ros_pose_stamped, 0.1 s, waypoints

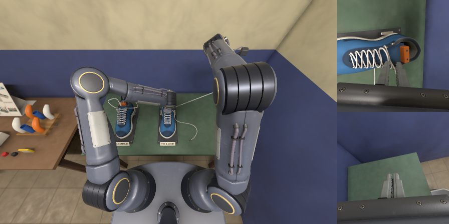R 504 -326 419, -9 -63 -77, -99 14 0, 3. L 519 0 205, 48 2 -87, 86 -19 47, 13. Base. Head 0 54. Camera 46 0 802, 59 0 -81, 0 -100 0
right_pose: {position: {x: 0.5038, y: -0.3258, z: 0.4195}, orientation: {x: 0.618, y: -0.709, z: 0.222, w: 0.258}}
right_gripper: {position: 0.0027}
left_pose: {position: {x: 0.5187, y: -0.0003, z: 0.2049}, orientation: {x: 0.744, y: 0.620, z: 0.200, w: 0.151}}
left_gripper: {position: 0.0130}
base: {forward: 0.0000, left: 0.0000, turn_left: 0.000}
head: {pan: 0.000, tilt: 0.942}

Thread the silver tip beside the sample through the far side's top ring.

right_pose: {position: {x: 0.5047, y: -0.3260, z: 0.4196}, orientation: {x: 0.619, y: -0.709, z: 0.221, w: 0.256}}
right_gripper: {position: 0.0000}
left_pose: {position: {x: 0.5133, y: -0.0422, z: 0.1773}, orientation: {x: 0.776, y: 0.583, z: 0.207, w: 0.125}}
base: {forward: 0.0000, left: 0.0002, turn_left: 0.001}
head: {pan: -0.006, tilt: 0.942}
